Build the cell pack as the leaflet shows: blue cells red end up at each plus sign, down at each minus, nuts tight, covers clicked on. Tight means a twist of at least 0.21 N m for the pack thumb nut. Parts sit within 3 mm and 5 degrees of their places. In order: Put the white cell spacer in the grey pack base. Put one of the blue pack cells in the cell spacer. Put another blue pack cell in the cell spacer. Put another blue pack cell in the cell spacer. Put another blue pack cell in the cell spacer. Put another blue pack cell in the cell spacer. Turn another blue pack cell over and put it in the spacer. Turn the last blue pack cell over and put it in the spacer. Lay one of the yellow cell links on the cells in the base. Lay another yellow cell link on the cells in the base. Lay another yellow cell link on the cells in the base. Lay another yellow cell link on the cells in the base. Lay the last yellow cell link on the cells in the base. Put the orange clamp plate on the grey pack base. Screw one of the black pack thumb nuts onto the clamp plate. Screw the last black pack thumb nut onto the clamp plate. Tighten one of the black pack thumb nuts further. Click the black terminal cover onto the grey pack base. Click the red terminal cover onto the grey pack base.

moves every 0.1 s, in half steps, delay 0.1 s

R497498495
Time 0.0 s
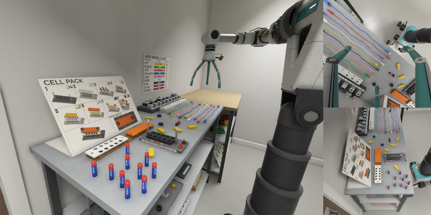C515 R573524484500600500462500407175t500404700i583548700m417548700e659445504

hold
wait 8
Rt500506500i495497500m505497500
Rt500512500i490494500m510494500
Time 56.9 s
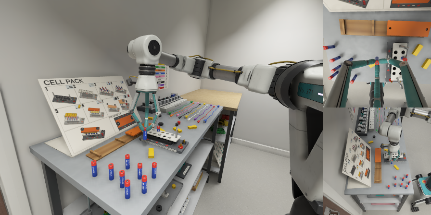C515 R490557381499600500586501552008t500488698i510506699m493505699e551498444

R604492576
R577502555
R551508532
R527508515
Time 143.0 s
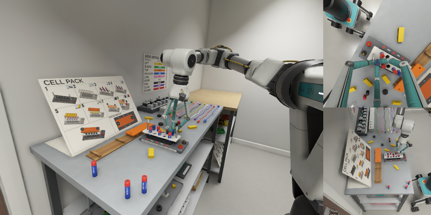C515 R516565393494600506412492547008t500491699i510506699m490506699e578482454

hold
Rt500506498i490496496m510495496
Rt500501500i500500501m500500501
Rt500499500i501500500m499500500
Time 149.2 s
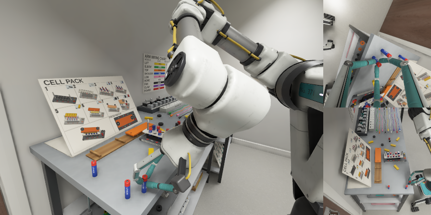C515 R494570326456584533433445550012t500489699i512506699m489505699e524460376

R478484544459502443500
R474492551453500435500
R473500554448500432500
R473504554446500431500
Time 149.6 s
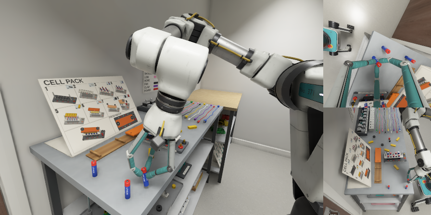C515 R492568332486598512422481559012t500489699i512506699m489505699e527473408

R473510554446500431500
R473516552448500432500
R473520552448500432500
R474526551448500432500e492626512
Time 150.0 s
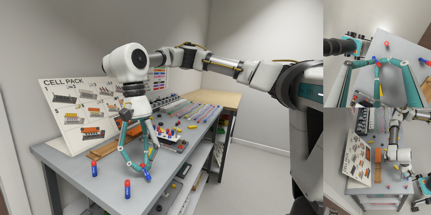C515 R491569338519597486423524559012t500489699i512506699m489505699e529489419

R476532549449500434500
R480536544454500440500
R486540531465500456500
R492540519479500473500
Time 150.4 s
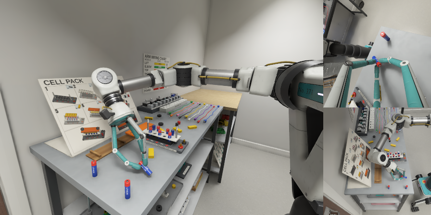C515 R489573345552576461440565546012t500489699i512506699m489505699e527509420

R498528506490500486500
hold
hold
hold
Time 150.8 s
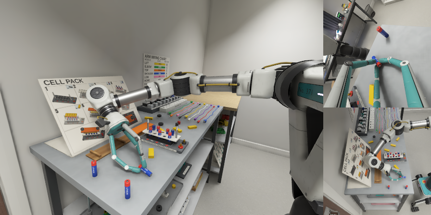C515 R488577347561564454449577539012t500489699i512506699m489505699e525518417

hold
Ri496499499m504499499
Ri499500500m501500500
Rt500499500i501500500m499500500
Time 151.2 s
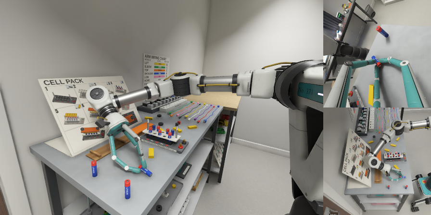C515 R488577347561564454449577539012t500489699i512506699m489505699e525518417

Rt500498500i501501500m499501500
Rt500497500i502501500m498501500
Rt500497500i502501500m498502500
Rt500494500i504503500m495503500
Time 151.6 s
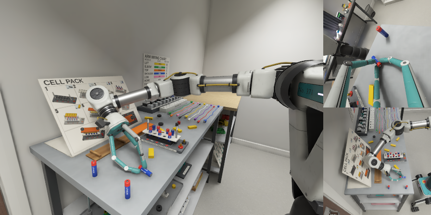C515 R488577347561564454449577539017t500487699i514507699m487506699e525518417

Rt500494501i503502500m496503500
Ri502502500
hold
Rt500499500
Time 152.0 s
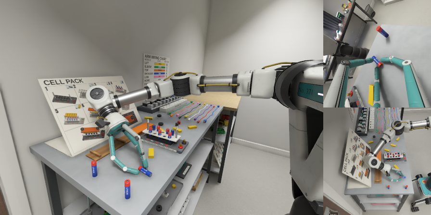C515 R488577347561564454449577539027t500480699i518509699m483509699e525518417

hold
Rm500501500
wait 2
R505482497506508508500
R509466497516516517500
R516456495527534535500
R524458489539546550500e573402596
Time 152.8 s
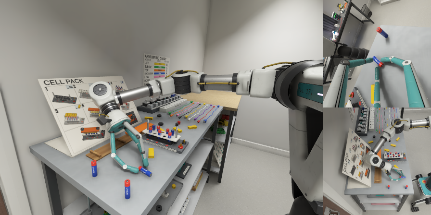C515 R488574347552572454446570548027t500480699i518510699m483510699e529513423

R529466486544556560500e586388596
R533472483547562565500
R532478478549564565500
R532482477548564567500
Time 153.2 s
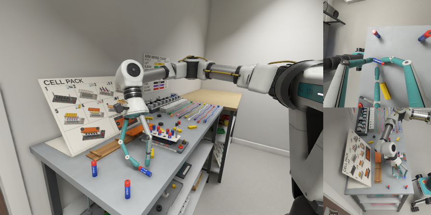C515 R490572346516592464448539576027t500480699i518510699m483510699e539498434

R531486474549562565500
R529492473547560565500
R529496473548560563500
R525502474549562565500
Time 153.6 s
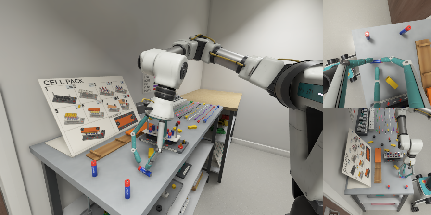C515 R492571344474596493471499596027t500480699i518510699m483510699e542475430

R523504474549562565500
R516508474547560565500
R513510477537550555500
R509514484529536542500
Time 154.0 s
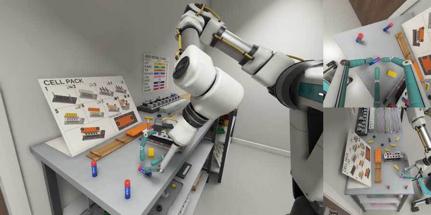C515 R494571343447579530508469595027t500480699i518510699m483510699e529458396

R507512492517522526500
hold
hold
hold
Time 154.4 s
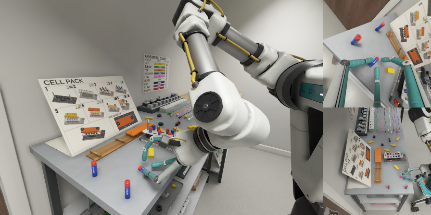C515 R494572343440567545525463589027t500480699i518510699m483510699e523461373

hold
hold
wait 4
R501500498
hold
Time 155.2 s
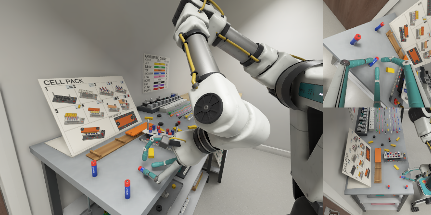C515 R494572343440567545525463589027t500480699i518510699m483510699e523461372

hold
R501510496501502498500
R501520496
R502530494
R501530496500502500500
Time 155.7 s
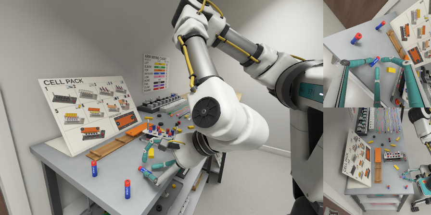C515 R494574343441567545526462589027t500480699i518510699m483510699e522462371

R501520496
hold
hold
hold
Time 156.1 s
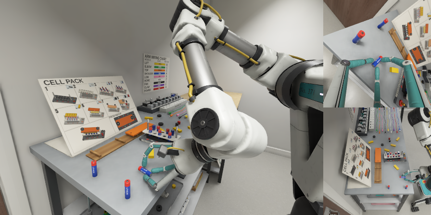C515 R494577342441567546527463589026t500481699i518510699m483510699e520465370

Rt500503500i496498500m504497500
hold
Rt500503501m504497500
Rt500503501i496498500m503498500
Rt500501500i497498499m504498499
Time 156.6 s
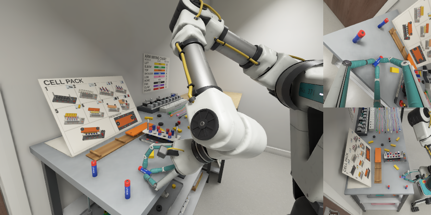C515 R494578342442567546527463589017t500486699i513507699m487507700e520465370

Rt500502499i496498499m505497498
Rt500504499i495497499m506495498
Ri496498499
Rm504496499
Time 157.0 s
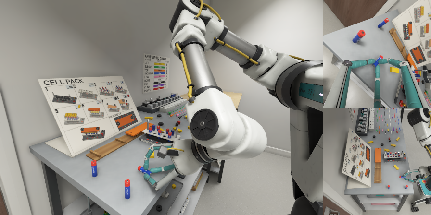C515 R494578343442567546527463589011t500487699i508504698m490507699e520465370

Rt500503499m503495499
hold
hold
R498482499494500492500
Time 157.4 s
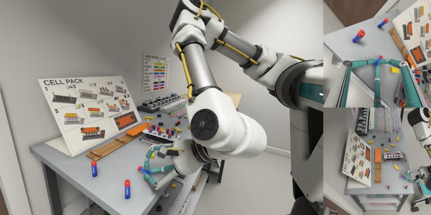C515 R494578343442567546527463589010t500487699i507504698m489507700e520465370

R495466503488500484500e522470572
R491454508475500467500e537468637
R486454512463500451500e548488678
R481460515452500439500
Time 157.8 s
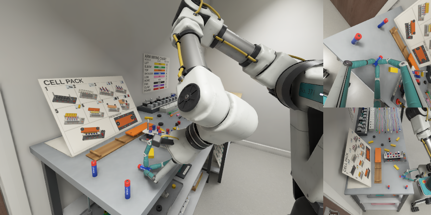C515 R494574343450576540523467592010t500486699i507504697m489507700e523462378

R476466516445500433500
R474472517443500432500
R474476517444500430500
R474482517444498430500
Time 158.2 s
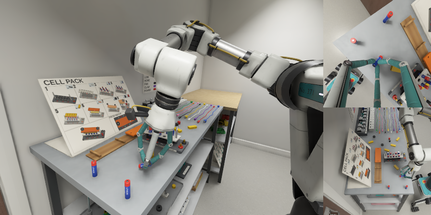C515 R492570344487599511515491598010t500486699i507504697m489507700e532472415

R474488515444498430500
R474494515444500430500
R476500516446500431500m503494498
R476506516447500433500
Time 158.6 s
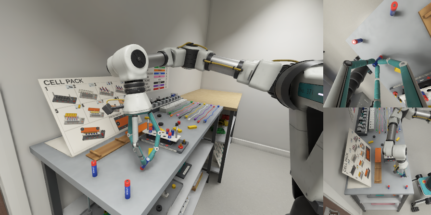C515 R490568345526595481516515598010t500486699i507504697m489507700e532491424

R479512512452500439500
R485522508462500455500
R492528504476500470500
R497524501
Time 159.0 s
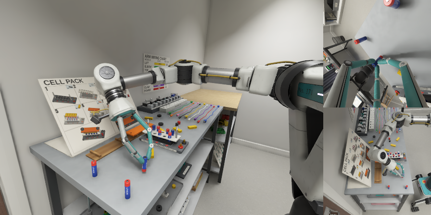C515 R489570346551577461523532592010t500486699i507504697m489506699e528507422

Re494514492
hold
R503502497500500500500
hold
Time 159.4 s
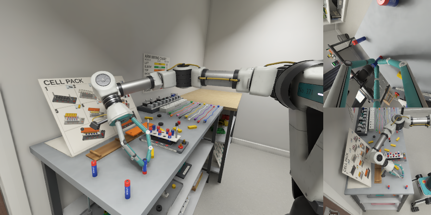C515 R489572346553574459523533591011t500486699i507504697m488506699e527508421

hold
Rt500502499m502498499
Rt500501500m501500500
Rt500499500i501501500m499501500
Rt500498500i502501500
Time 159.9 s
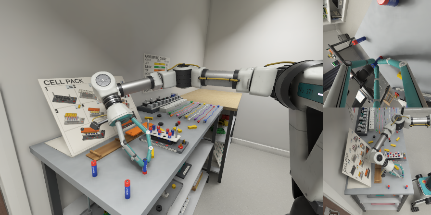C515 R489572346553574459523534591012t500485699i507504697m488506700e528508421

Rt500497500i503502500m498501500
Rt500497500i503502500m497501500
Rt500497500i506503501m495503500
Ri506503501
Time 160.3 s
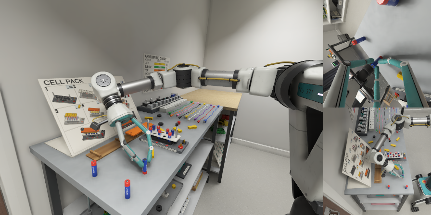C515 R489572346553574459523533591018t500482699i510506697m486507700e528508421

Ri505503501m498502500
Rt500499500i503502501
Ri502501501
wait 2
R504494495507494513500
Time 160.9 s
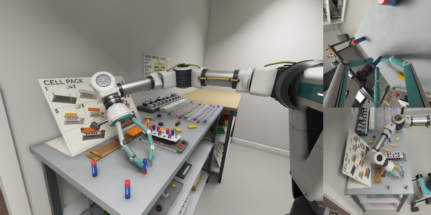C515 R489572346553574459523533591028t500480699i517510699m482510700e528508421

R509488490516486528500
R515482486526476550500
R520478481534468565500
R523478480538464574500e521390506
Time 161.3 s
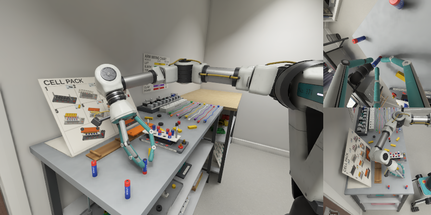C515 R490571345539588474507526596028t500479699i517510699m482510700e529499423

R523480480540464575500
R520484483533468563500
R517488486525476548500
R511492493514486529500
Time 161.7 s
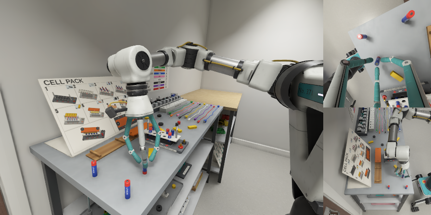C515 R491569344507600496483505598028t500479699i517510699m482510700e532483422

R506496495
R503498499503498505500
R501498498
hold
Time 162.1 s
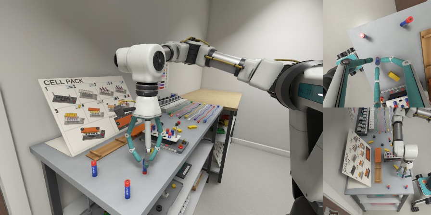C515 R491569344500600499480500598028t500479699i517510699m482510700e533481421

hold
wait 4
R499500497502500501500
hold
hold
